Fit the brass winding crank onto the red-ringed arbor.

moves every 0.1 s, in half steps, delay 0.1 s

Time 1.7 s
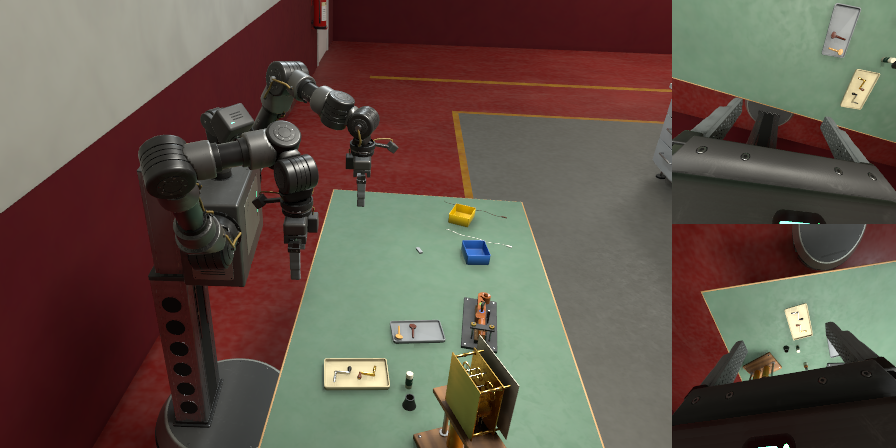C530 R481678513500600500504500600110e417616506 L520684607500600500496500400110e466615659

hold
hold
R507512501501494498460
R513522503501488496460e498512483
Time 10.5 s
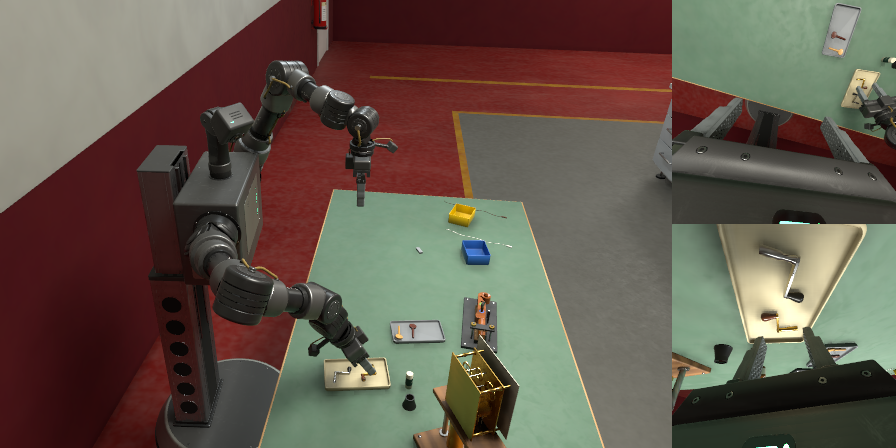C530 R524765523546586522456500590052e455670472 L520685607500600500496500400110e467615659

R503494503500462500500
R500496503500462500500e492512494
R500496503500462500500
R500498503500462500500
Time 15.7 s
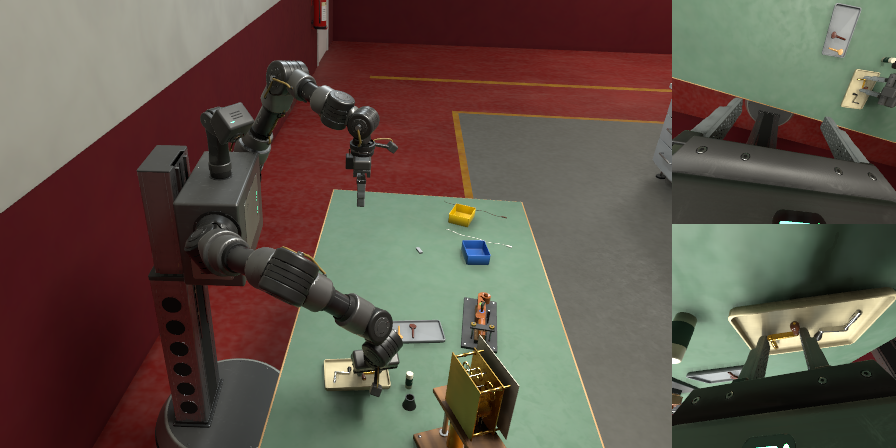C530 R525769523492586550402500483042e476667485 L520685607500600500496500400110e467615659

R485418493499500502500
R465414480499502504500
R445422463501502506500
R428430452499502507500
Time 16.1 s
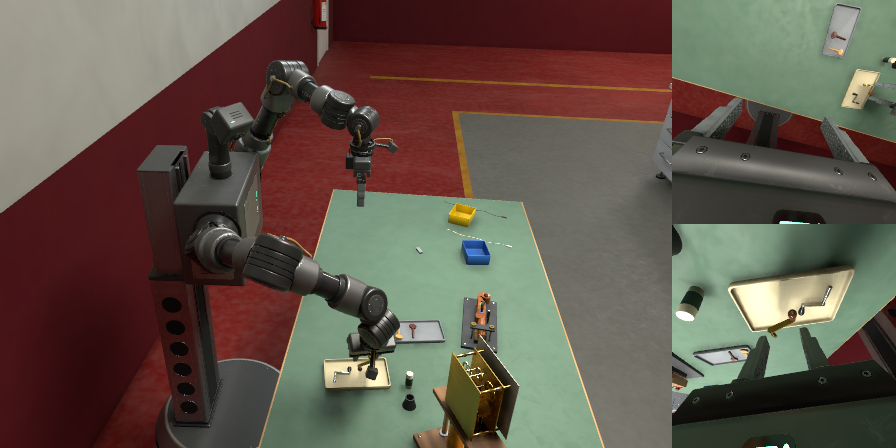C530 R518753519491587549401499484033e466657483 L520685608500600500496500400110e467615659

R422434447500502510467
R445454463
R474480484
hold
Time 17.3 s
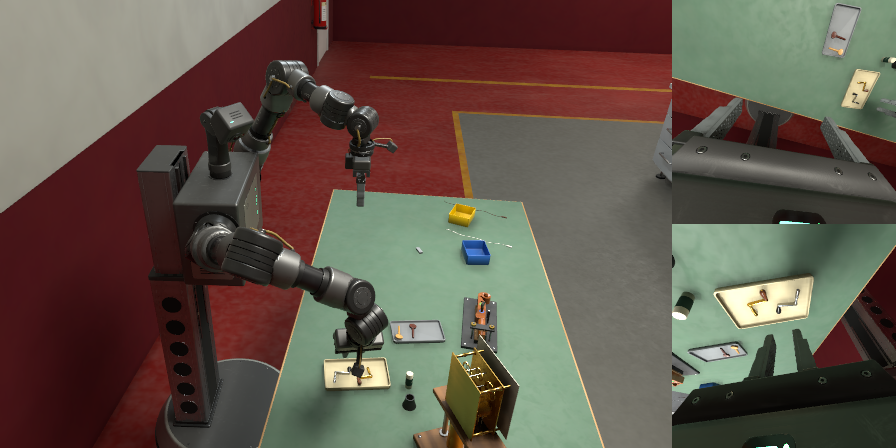C530 R515751516489586549402497482039e464655482 L520685607500600500496500400110e467615659

R540570524499496494500
R523558513501498496500
R512542507
R505522504
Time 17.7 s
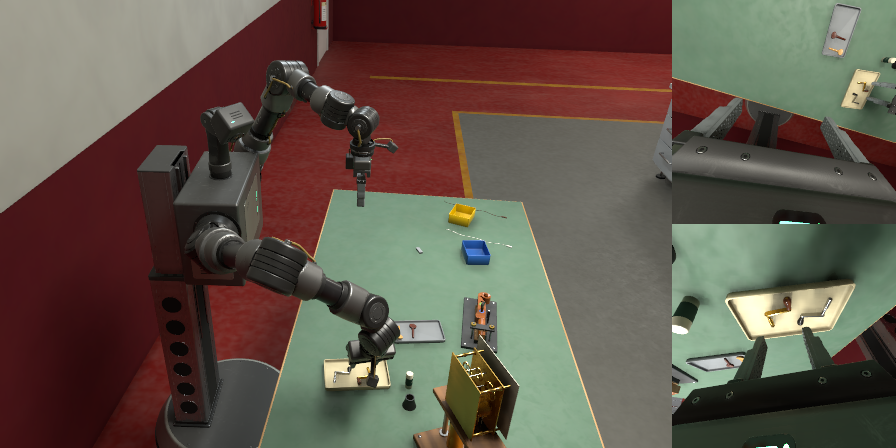C530 R521763520490586549402500480050e472662484 L520685607500600500496500400110e467615659

hold
hold
hold
hold
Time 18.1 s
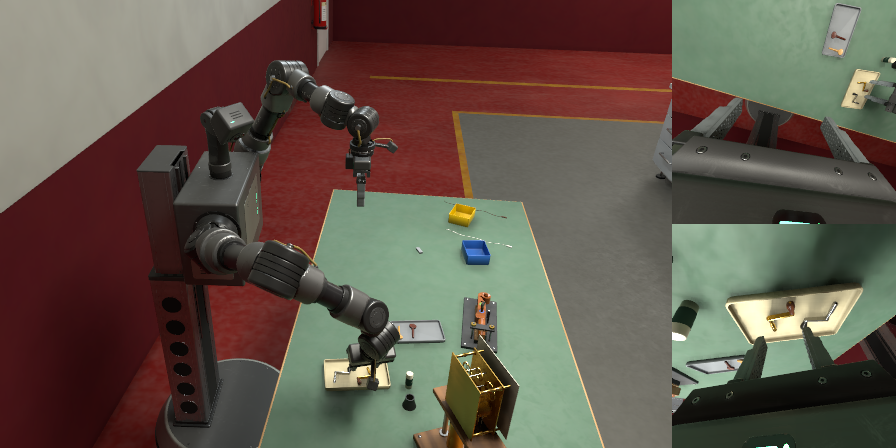C530 R521764520490587549402500480050e473663484 L520685607500600500496500400110e467615659

R500514500
R500526500
R501534498
R501532498500498500500
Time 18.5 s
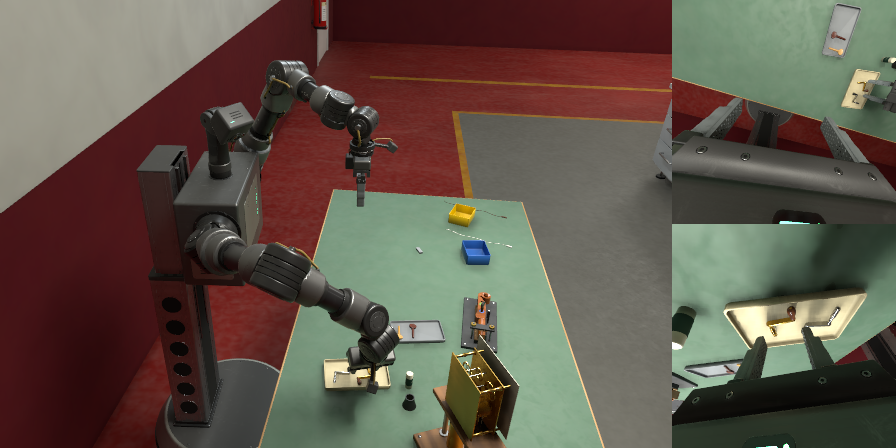C530 R521768520490587549402500480050e474666484 L520685607500600500496500400110e467615659

R500528500
R499520502
R499512502
hold
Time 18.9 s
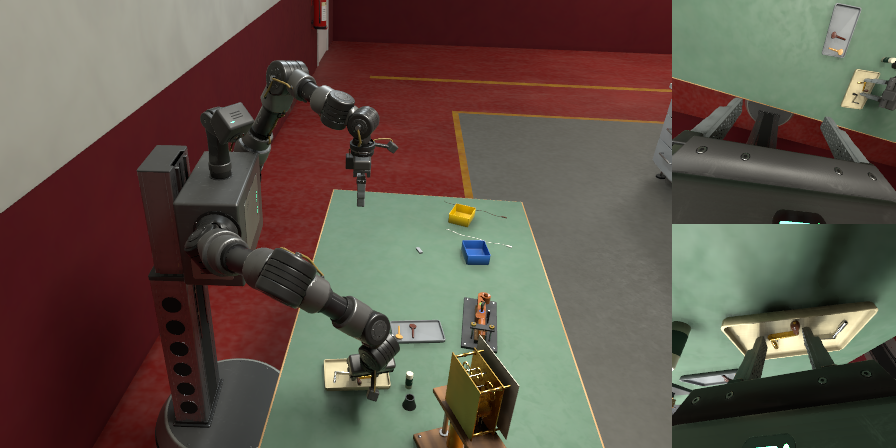C530 R521772520490586549402500479050e476668484 L520685607500600500496500400110e467615659

hold
R500502500498500499460
R500502500498500499460
R500502500500500500460
R500502500500502500460
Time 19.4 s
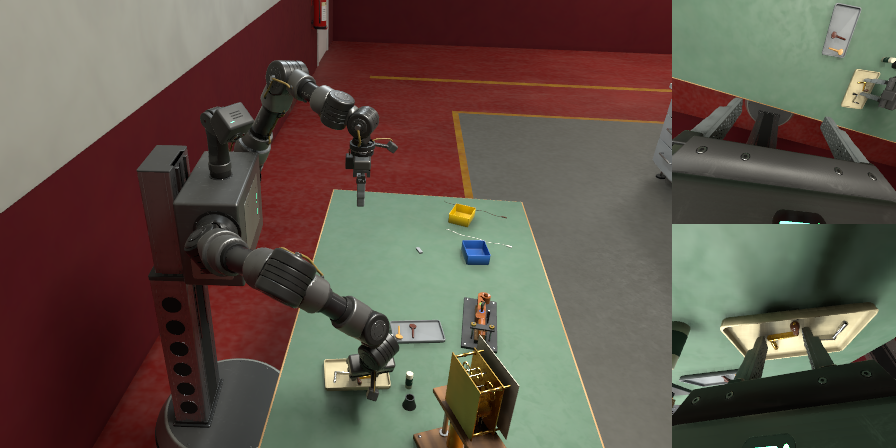C530 R521772520490587549402500479043e476668484 L520685607500600500496500400110e467615659

R500502500500502500490
R500502500500500500490
R500502500500500500490
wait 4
R500482500
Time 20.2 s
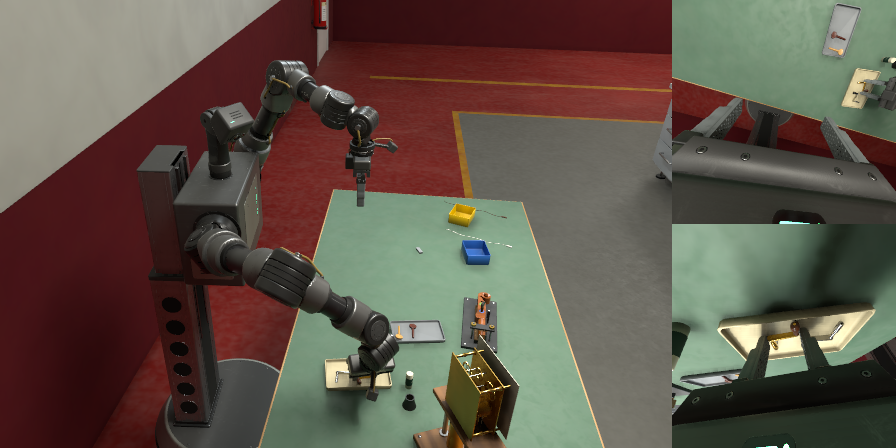C530 R521772520490587549402500480043e476668484 L520685607500600500496500400110e467615659

R500462500
R497434497
R485418493
R465412480499500504500
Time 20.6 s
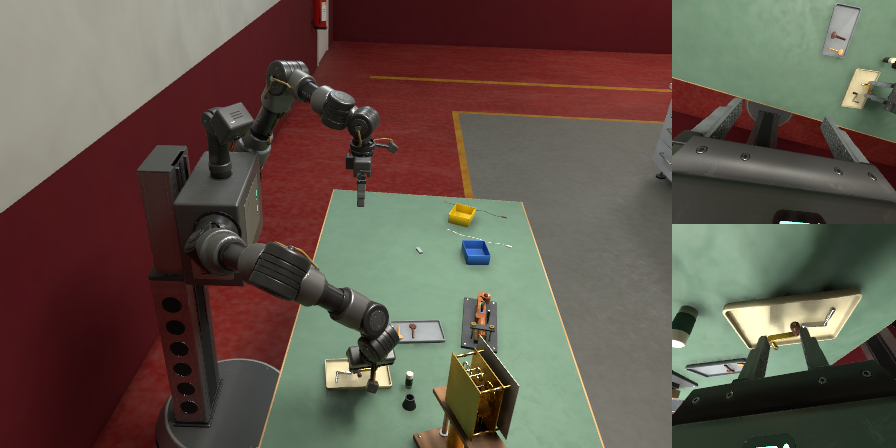C530 R520761519491587549402500480043e471661483 L520685607500600500496500400110e467615659

R444418465499502507500
R430426454500502510500
R422432450500502510500
R419434448500502510500
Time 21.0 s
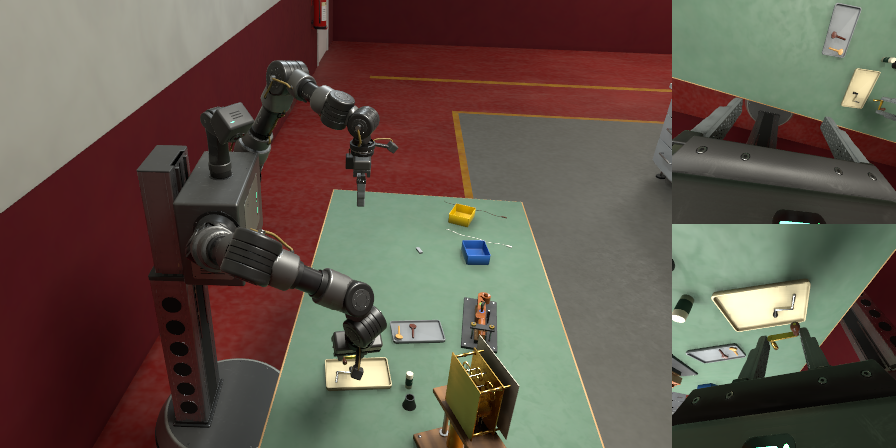C530 R507745511487586549402496482043e456651480 L520685607500600500496500400110e467615659

R416434448500504510500
R415438447498504512500
R413440445498504512500
R414444444498502512500
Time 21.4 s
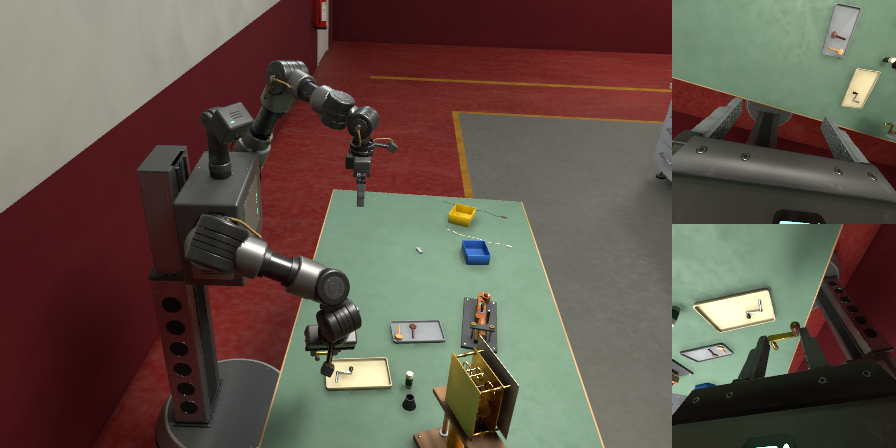C530 R493734501484586549402490485043e444645480 L520685607500600500496500400110e467615659

R414446444498502512500
R419450448498502512500
R427456454500502510500
R444468465499502507500
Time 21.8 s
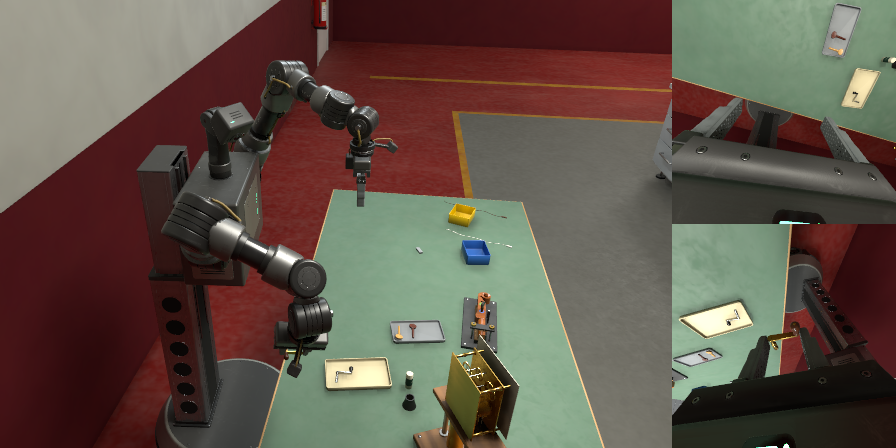C530 R474723490479585549402483488043e433634486 L520685607500600500496500400110e467615659

R462478474499502507500
R480488487
hold
R500500500
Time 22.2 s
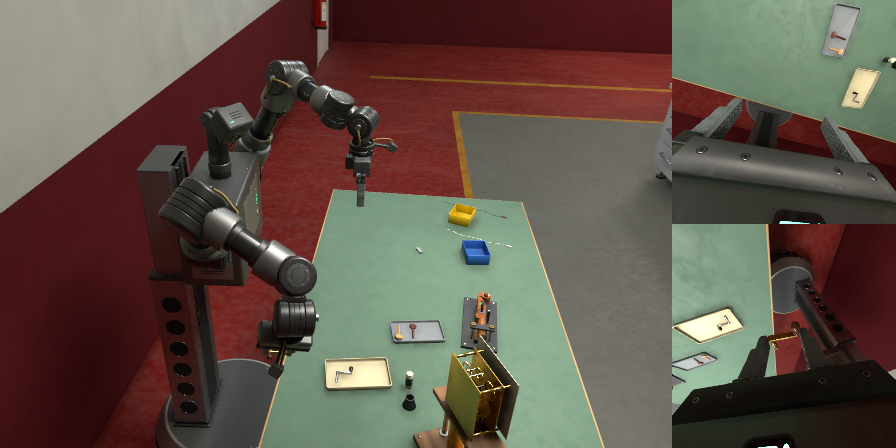C530 R469720486477584549403480489043e432631489 L520685607500600500496500400110e467615659

hold
hold
B500500501
B500500505
B500500512
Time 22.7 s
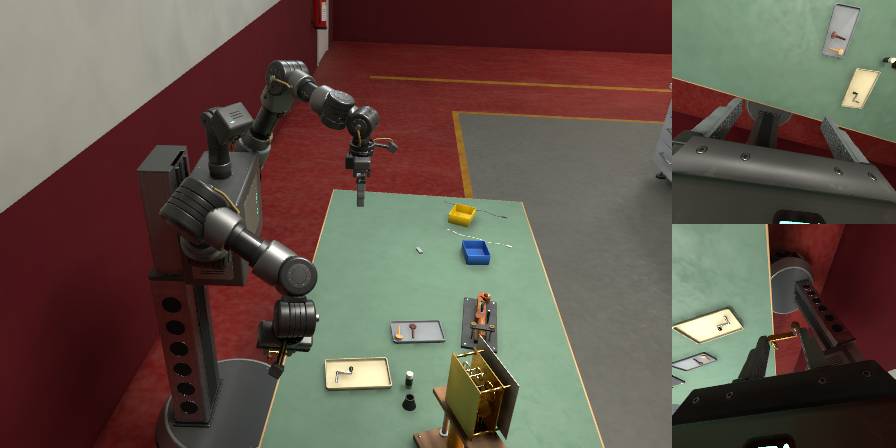C530 R469720486477584549403480488043e433631489 L520685607500600500496500400110e466615659

B500500519
B500500524
B500500530
R502500501 L500500503 B500500536
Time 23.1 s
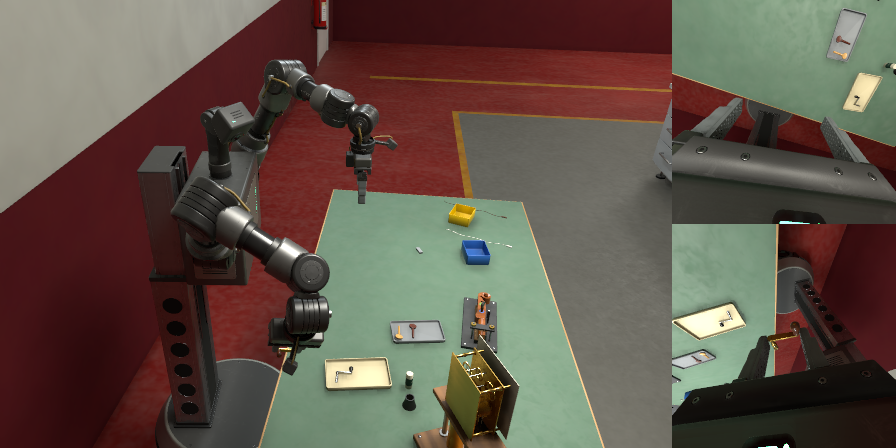C530 R477720490474584548403480483043e442631491 L521685614500600500501500400110e464615663

B500500541
B500500547
R500498503 B500500552
B500500557
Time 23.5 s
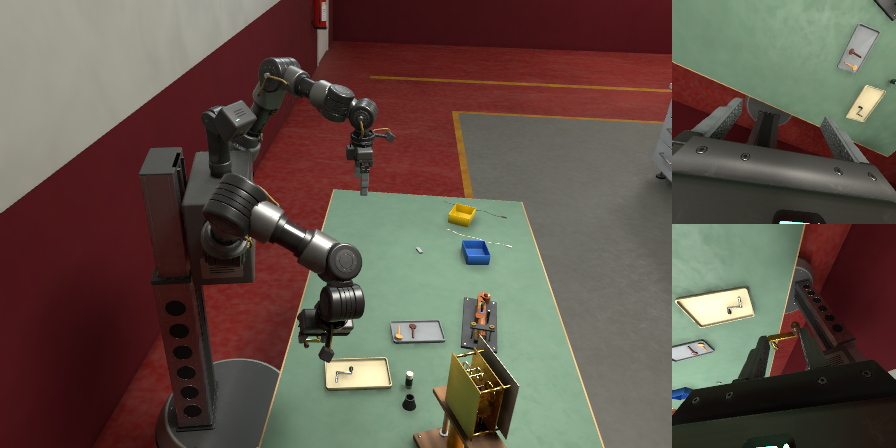C530 R493720500469584544406480471043e459631497 L521685628500600500514500401110e458615671

R500498503 B500500561
B500500566
B500500570
L499500502 B500500575
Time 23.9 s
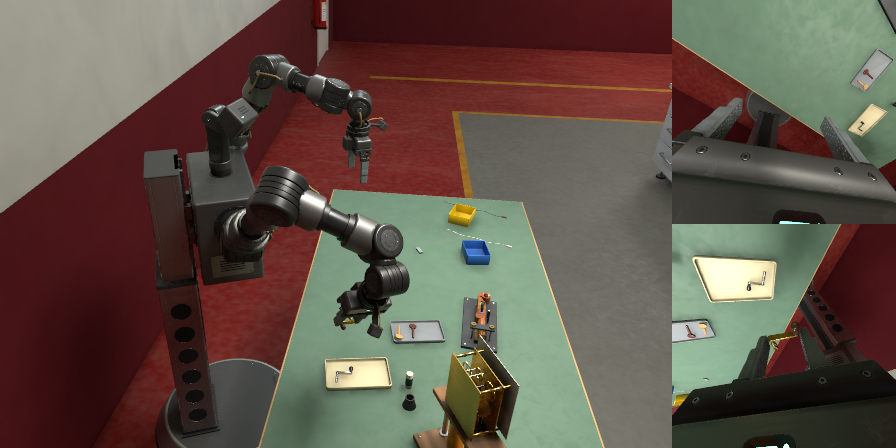C530 R511720515462584539412480457043e475631505 L518685646500600500529500404110e451615677

B500500578
R500500503 B500500579
L499498502 B500500583
B500500585
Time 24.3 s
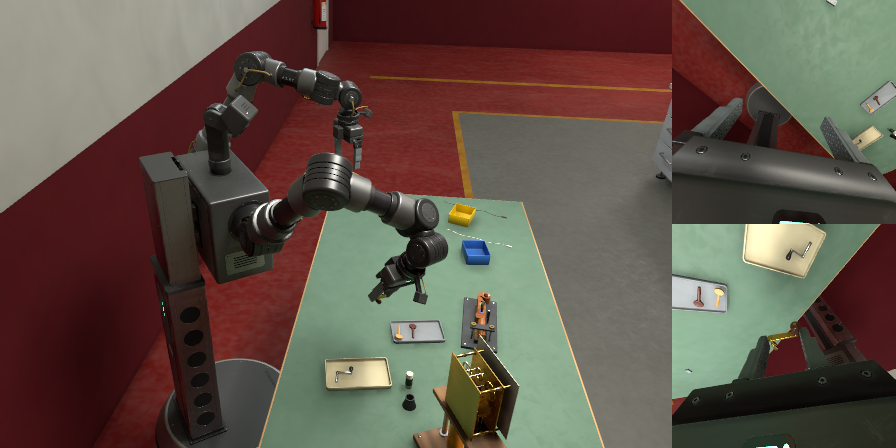C530 R532720541455584529424480438043e500631523 L510685670500600500549500413110e437615686

B500500587
R499498502501498498500 B500500589
R499498502 B500500589
L497500500 B500500591
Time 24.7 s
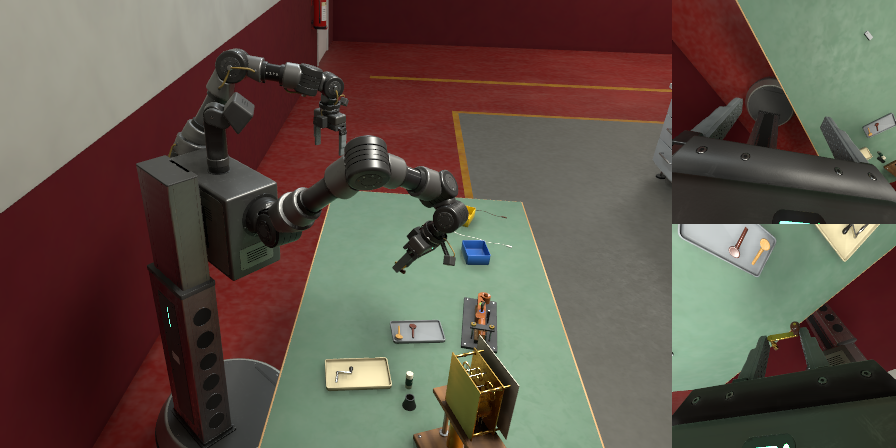C530 R550720579448584515444481419043e526631557 L493685697500600500572500430110e416615692

B500500590
B500500589
B500500589
B500500587
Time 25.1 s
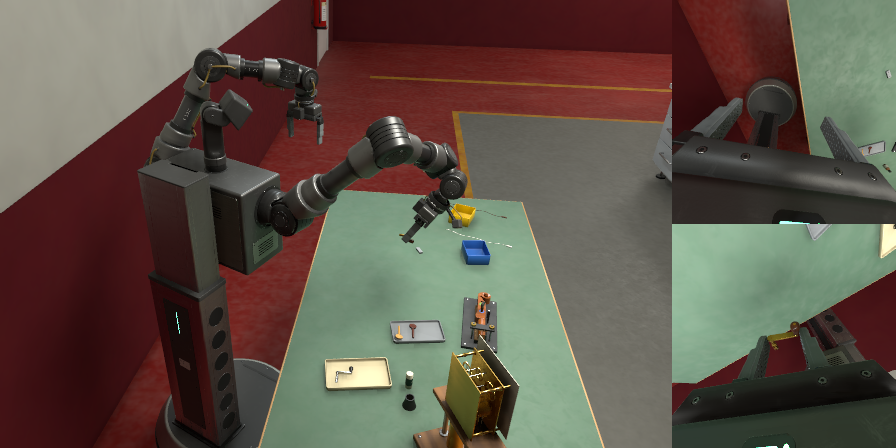C530 R556720618446584502467481407043e538631590 L470685717500600500587500451110e397615692

B500500585
B500500584
B500500581
B500500580
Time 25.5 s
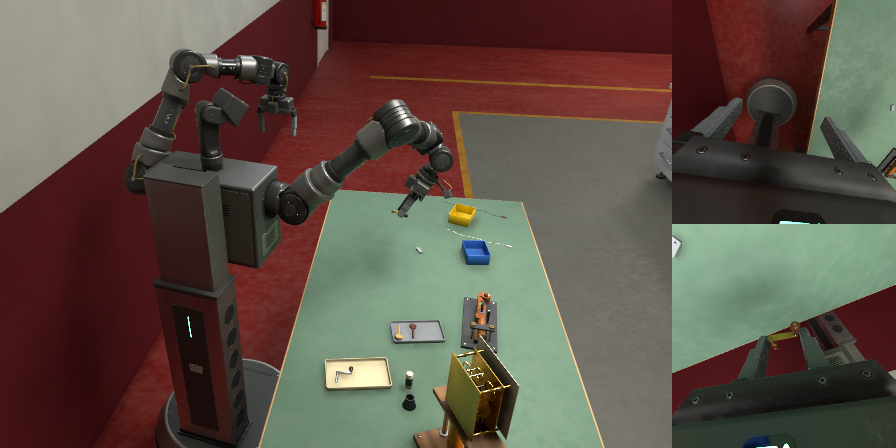C530 R552720654447584488491481402043e542631622 L445685730500600500597500474110e381615688

B500500576
B500500572
B500500567
R500500497 L501500498 B500500564
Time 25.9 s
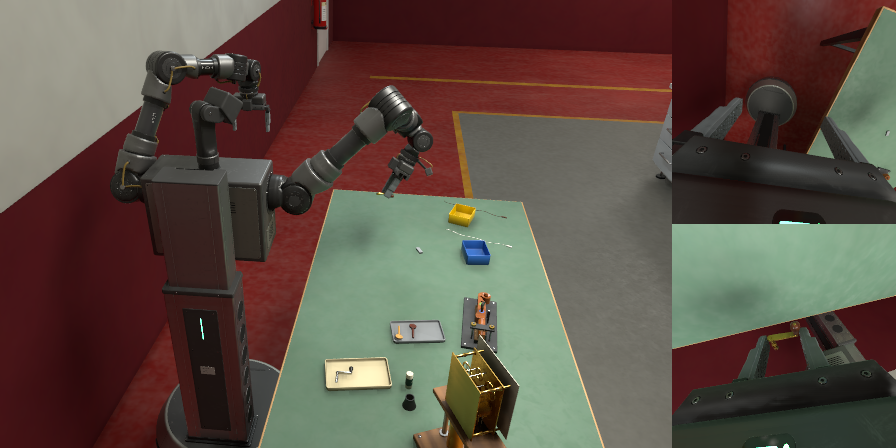C530 R542720685451584477512481403043e539631651 L421685735500600500600500495110e367615681

B500500559
R501500498500502500500 B500500555
B500500548
R501498498 B500500543
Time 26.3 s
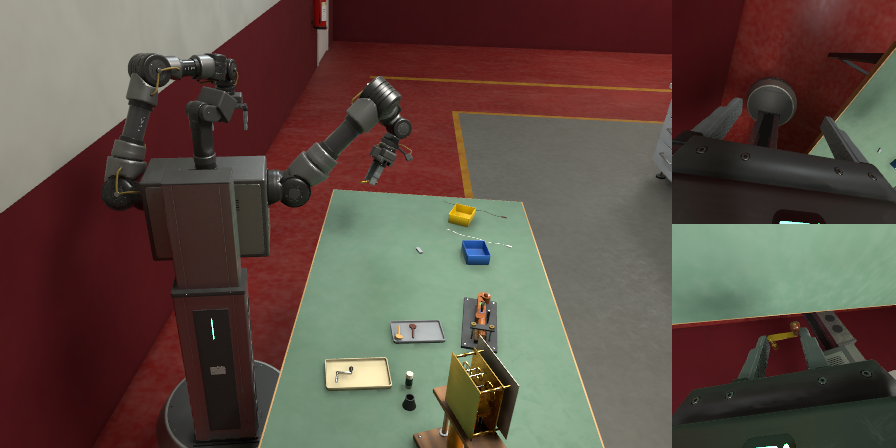C530 R530720706456584470528481406043e533631671 L402685736500600500599500512110e359615674

L501498498 B500500538
B500500532
B500500526
R501500498 B500500520
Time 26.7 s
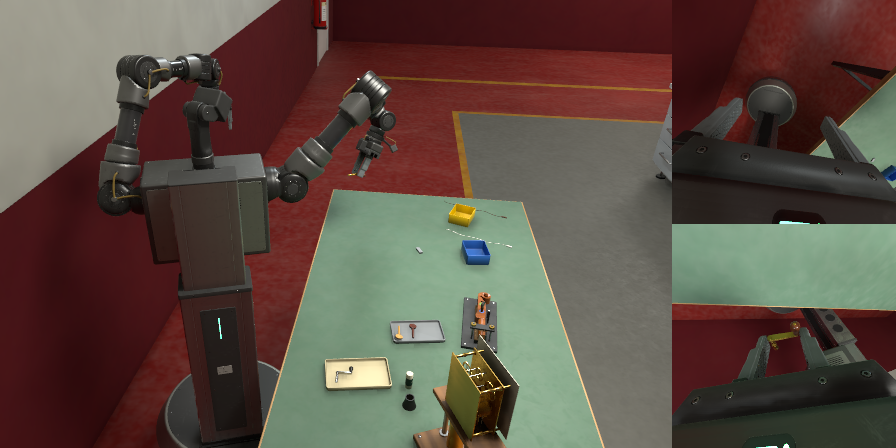C530 R520720719459584465537481409043e528631683 L390685735500600500597500522110e354615669

L503500500 B500500514
R503500497 B500500508
B498500501
B492500495
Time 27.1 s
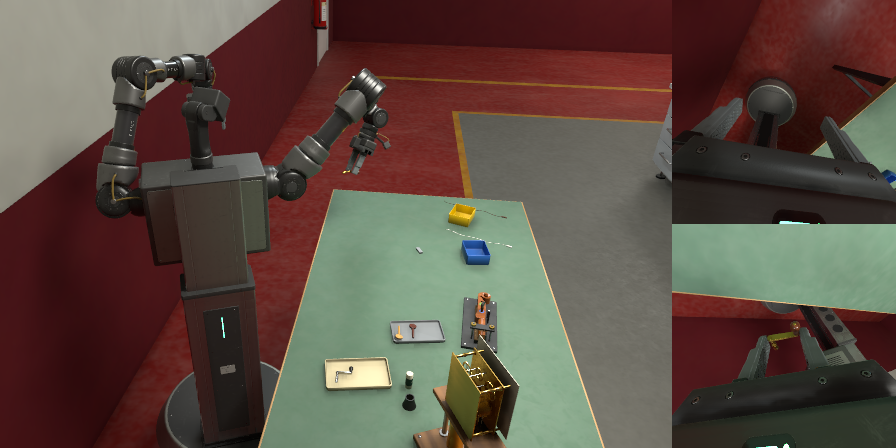C530 R517720722460584464541481411043e526631686 L386685734500600500597500526110e353615668

B483500487
B473501480
B463501473
L505496491 B455502468
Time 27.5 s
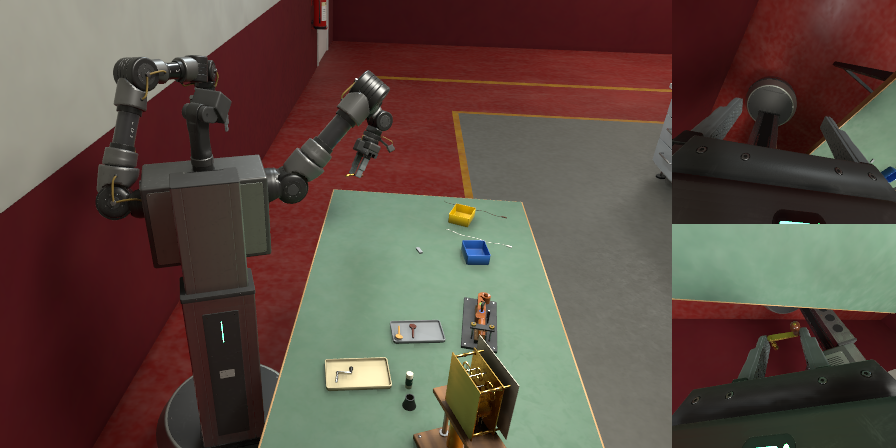C530 R523720710459584465537480409043e532631670 L393685728500600500598500522110e358615661

B447502463
B441502458
R499498494 L500498497 B436503456
B431503451
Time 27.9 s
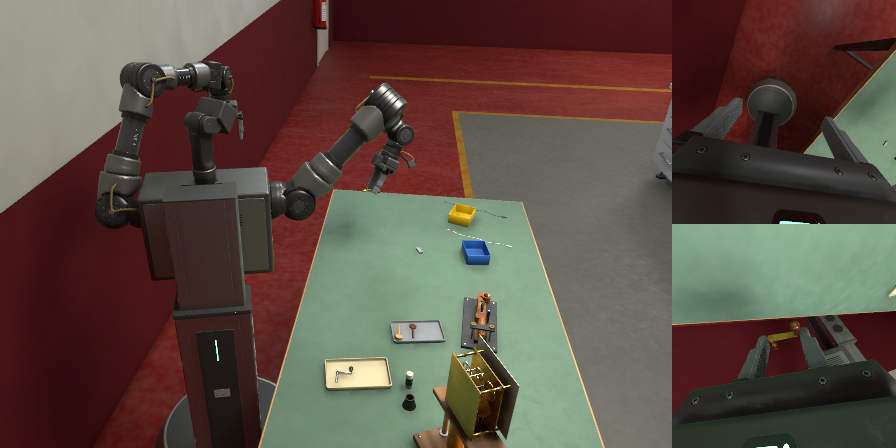C530 R535720680456584470528481406043e539631643 L407685709500600500599500513110e365615648

B429503450
B428503450
B429504449
B429504450
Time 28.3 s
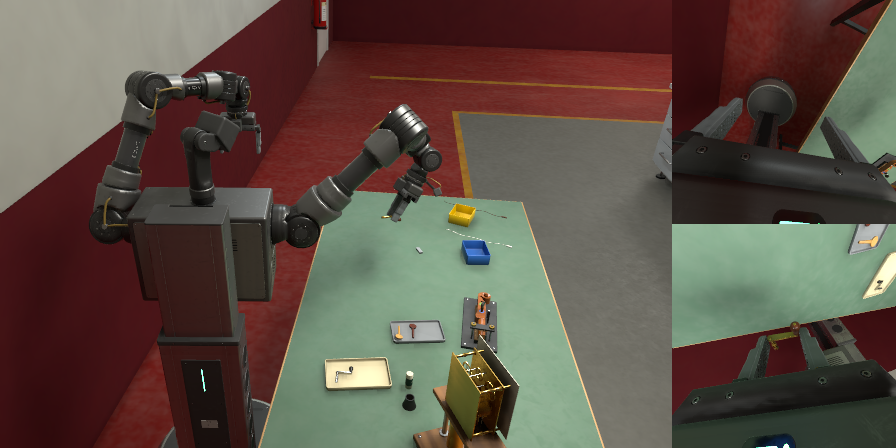C530 R549720625451584477512481403043e547631582 L428684676500600500600500496110e377615619

B432503453
B436503457
B443502460
R499500504 B449502465
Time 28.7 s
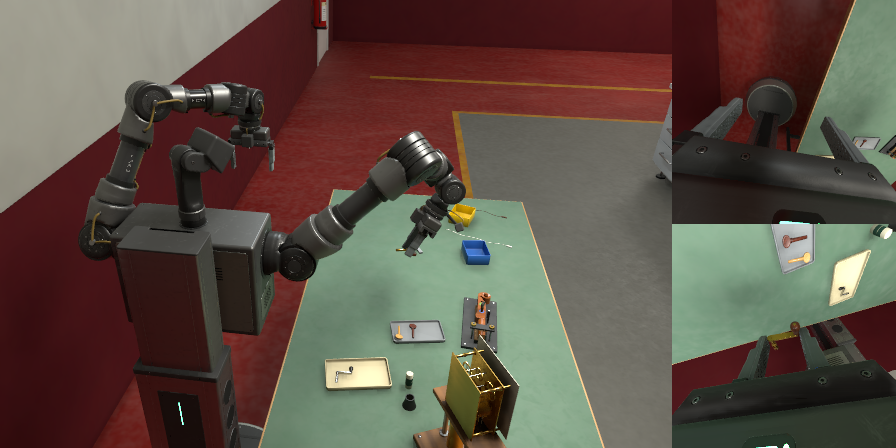C530 R553720578448584485499481402043e546631537 L440684644500600500598500482110e382615597

B458502471
R499500504 B467501476
L499502504 B476501484
R498500509 B484501491
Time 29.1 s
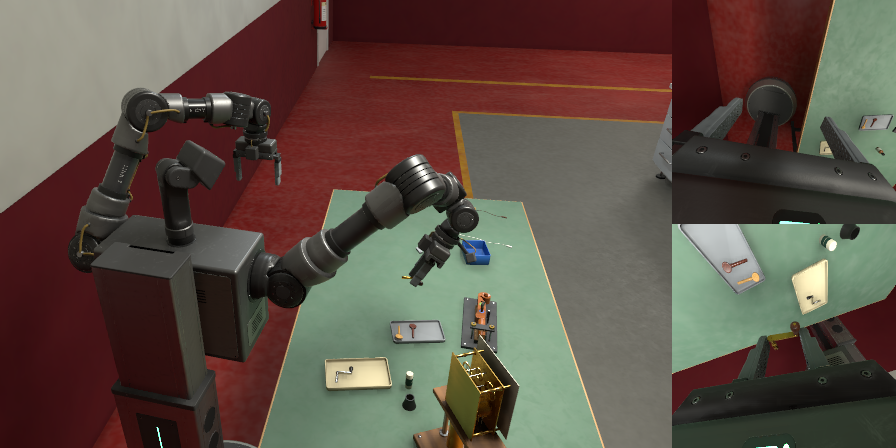C530 R553720550447584489491481402043e542631513 L445684625500600500597500475110e383615584

hold
L498502506
hold
hold
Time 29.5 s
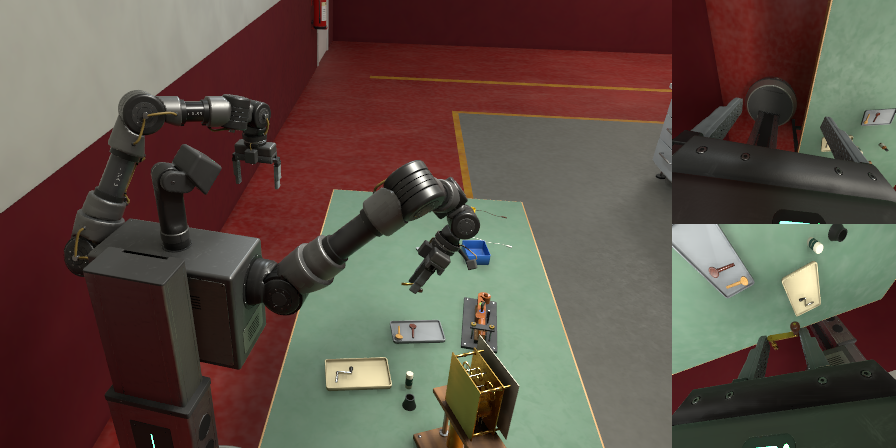C530 R552720547447584489490481402043e542631512 L445685623500600500597500474110e383615583

hold
hold
hold
hold
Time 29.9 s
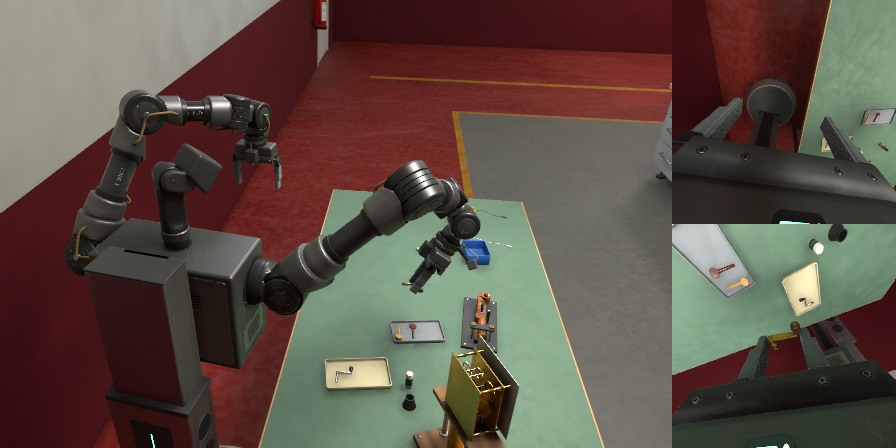C530 R552720547447584489490481402043e542631511 L445684623500600500596500474110e383615583

hold
hold
R508504483497500500500 B500500500
R519510467493502499500
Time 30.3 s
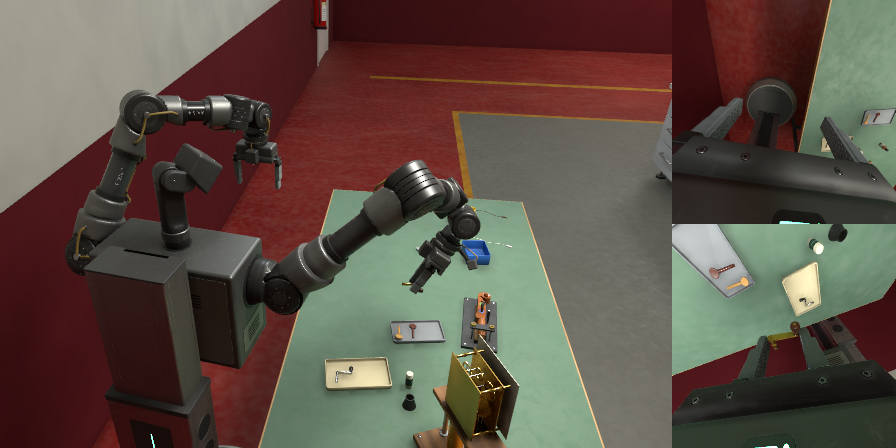C530 R552720547447584489490481402043e542631511 L446685623500600500596500473110e383615583

R532516444488504498500
R543522427484504497500
R550524415481506498500
R554528407478506498500
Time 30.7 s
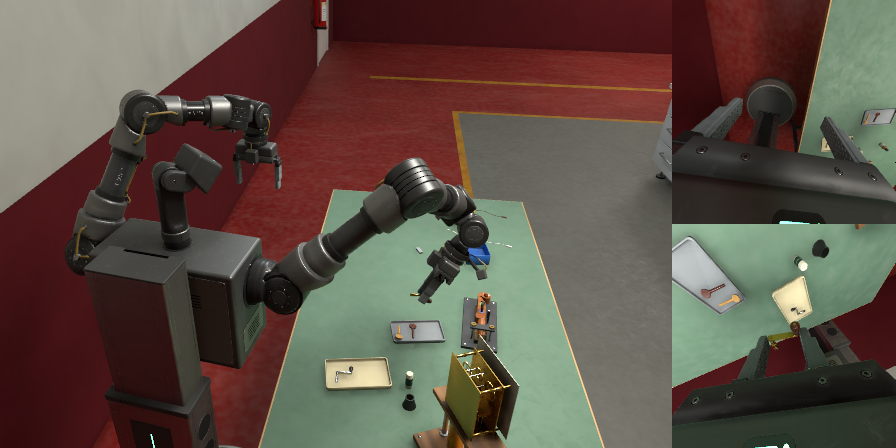C530 R559724534447583483487473405043e543632516 L446685623500600500596500473110e383615583

R555528403476506498500
R555528403476504498500
R555528403478504498500
R558528403478504498500
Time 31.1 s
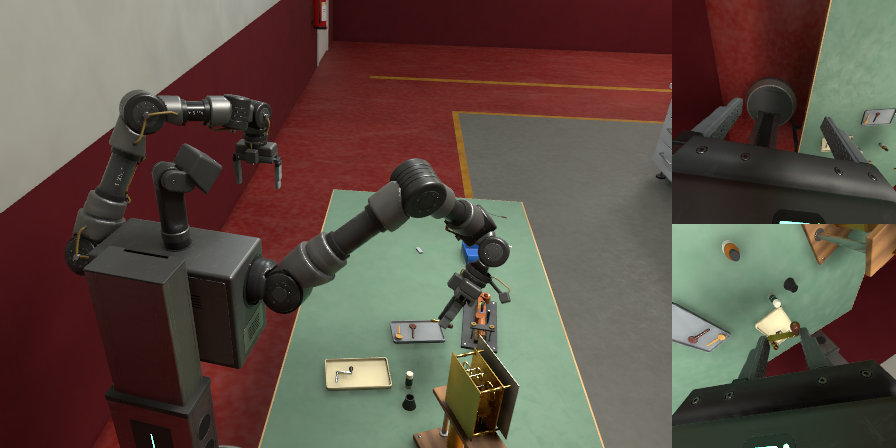C530 R571729515447580473483459411043e548639525 L446685623500600500596500473110e383615583

R558528403478504498500
R556528401477504500500
R555528403477506500500
R554528405477506500500
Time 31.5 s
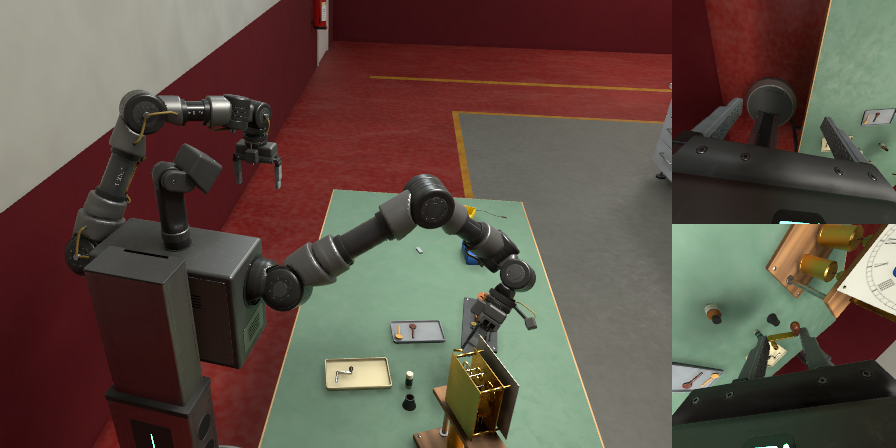C530 R582735496446576464480446418043e557653531 L446685623500600500596500473110e383615583

R550526412480504499500
R544524420483504499500
R534518438486502499500
R523512459490502500500
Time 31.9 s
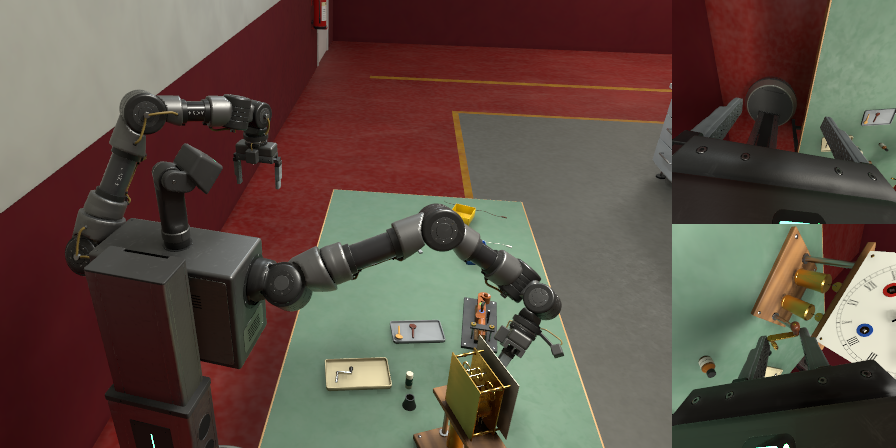C530 R592740479444570456477436427043e563670530 L446685623500600500596500473110e383615583

R511504480
R502500494498500499500
hold
hold
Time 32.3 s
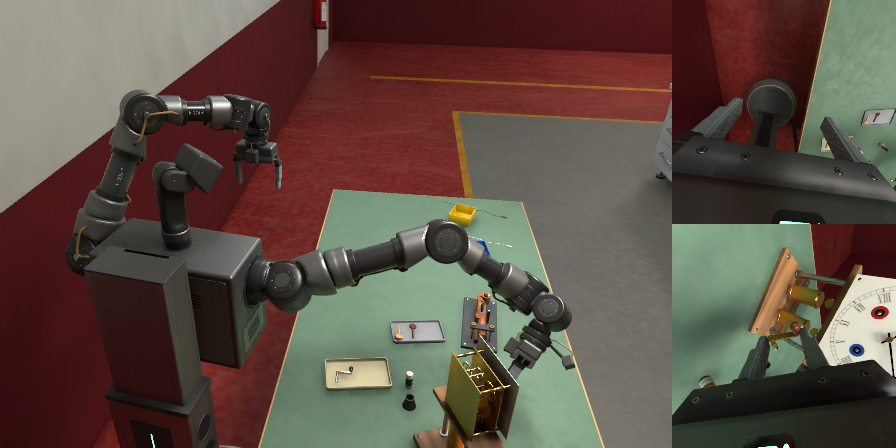C530 R594741475444569454476434429043e564673529 L446685623500600500596500473110e383615583

hold
R500492490496494502500
R500480477493488502500
R502466463489480504500
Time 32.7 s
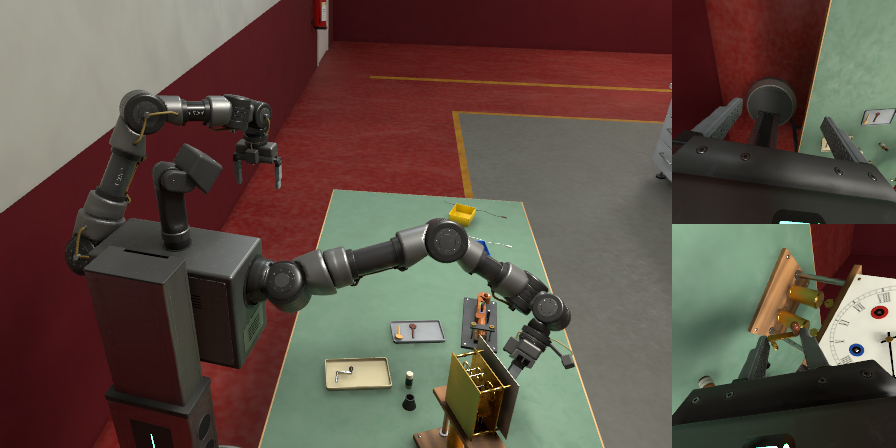C530 R594740474445568451479432430043e564672530 L446685623500600500596500473110e383615583

R501454454485474506500
R501446444482468509500
R501446442481466508500
R500448446482468506500
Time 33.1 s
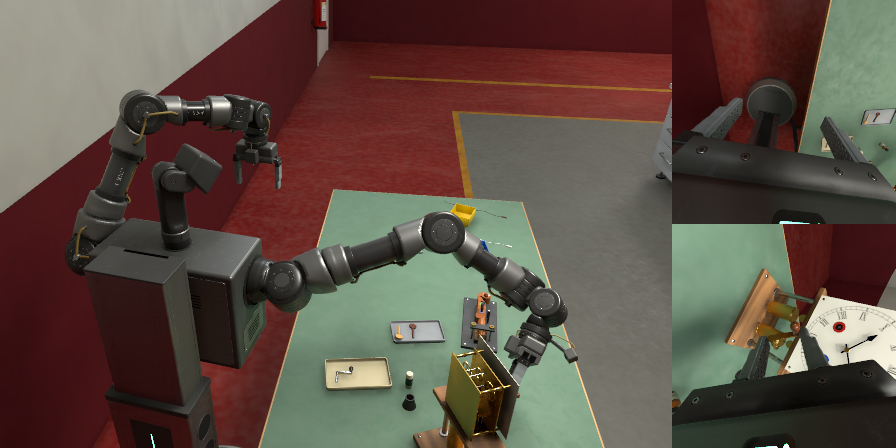C530 R594731464453560436495425434043e562667534 L446685623500600500596500473110e383615583

R497452449484472507500
R495458455485476506500
R496464461486478504500
R497470469489482504500
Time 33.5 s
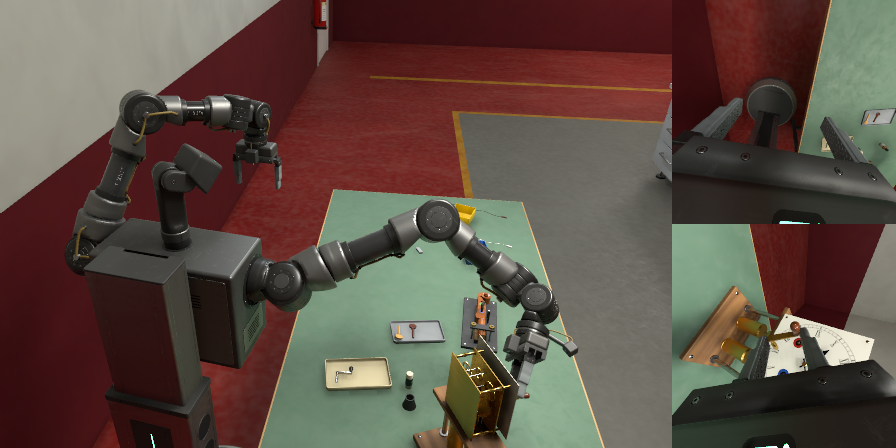C530 R594721454464550421510418443043e559662537 L446685623500600500596500473110e383615583

R498478478492486504500
R497488487
hold
hold
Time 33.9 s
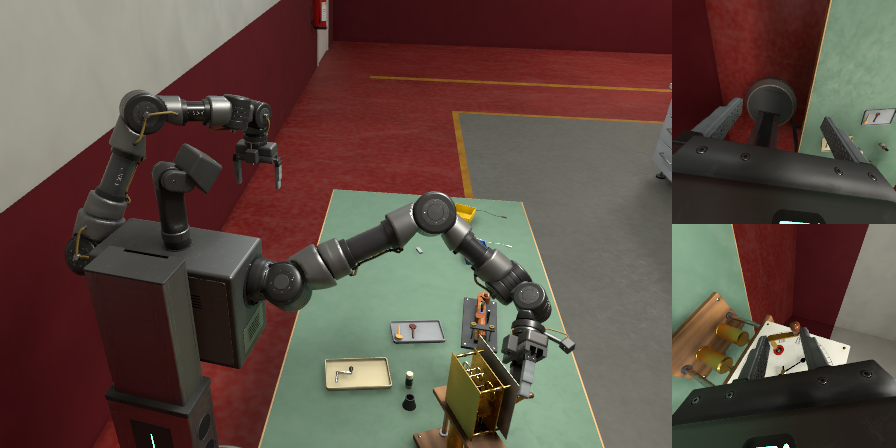C530 R593718450470546416516416448043e558660538 L446685623500600500596500473110e383615583

R500500500
hold
R496498499502500501500
R491498498504500501500
R490498497507500501500
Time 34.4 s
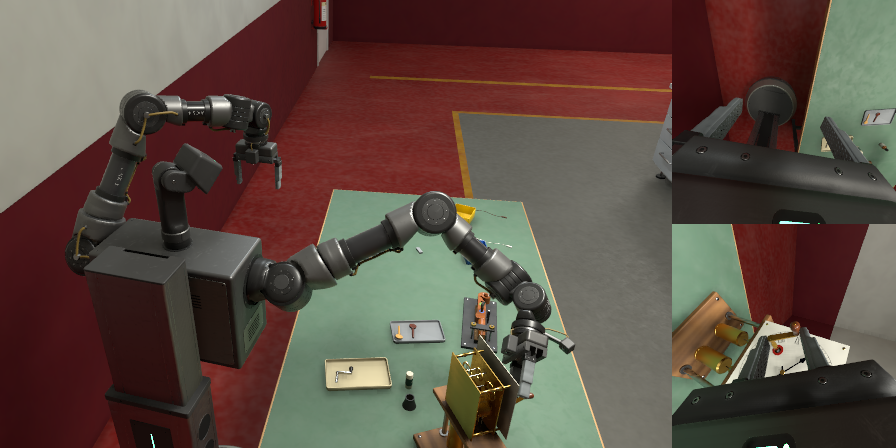C530 R593718450469547417516417447043e558659537 L446685623500600500596500473110e383615583

R490498497507500501500
R493498497506500502500
R493500497
R494500498
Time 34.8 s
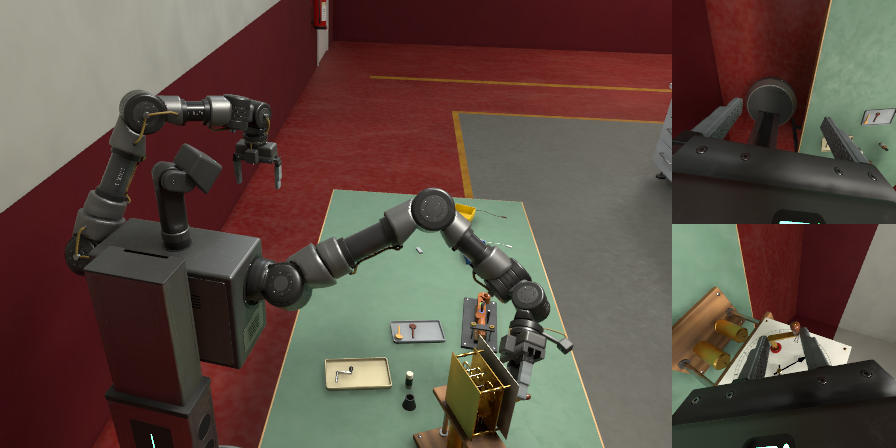C530 R591718449469550419517419444043e557656536 L446685623500600500596500473110e383615583

R493498499496500499500
R493498499490500497500
R492496501483500496500
R494498501485500496500
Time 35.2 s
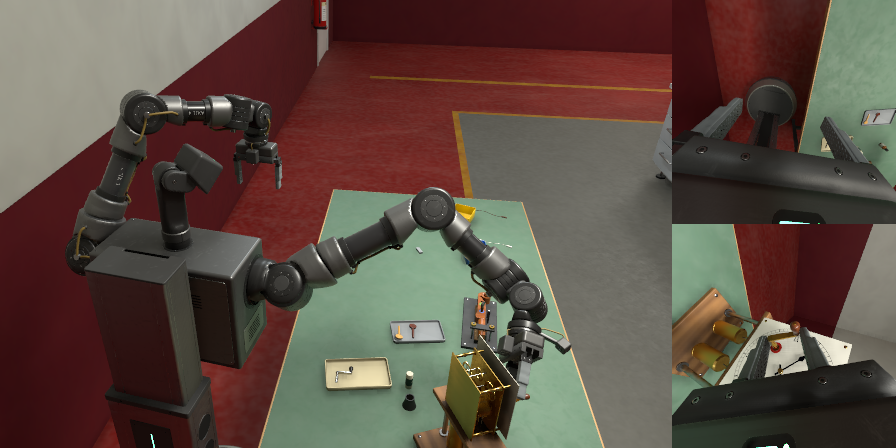C530 R591718449470546417516416448043e557657537 L446685623500600500596500473110e383615583

R499500502497500500500
R498500499506500505500
R498500496512500504500
R498498496
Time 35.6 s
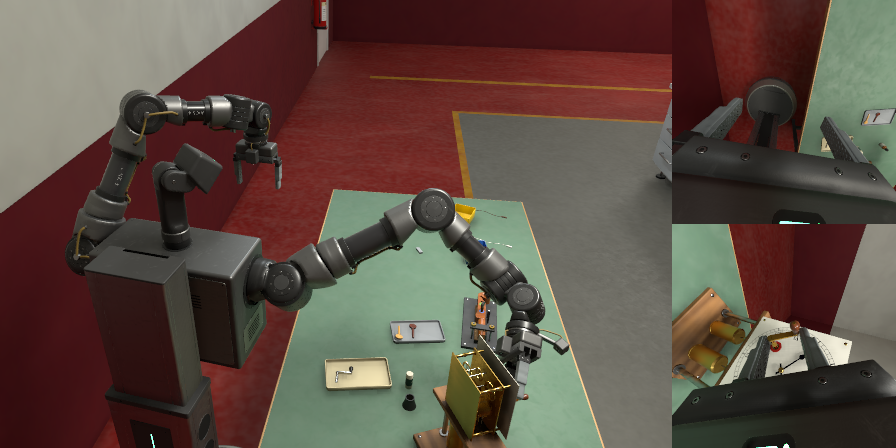C530 R590718449469546417516416448042e557657537 L446685623500600500596500473110e383615583

R497496497501500498500
R496496499494500498500
R496496502491500498500
R496496502494500501500
